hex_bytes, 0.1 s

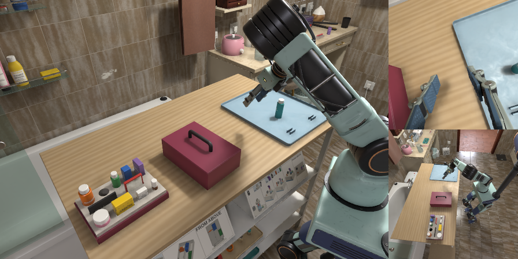R 225 539 921, -30 85 43, 83 1 56, 58. Base. Camera 706, -2 60 80, 100 3 0

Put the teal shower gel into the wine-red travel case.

8059328197CA7FA84294D800800800
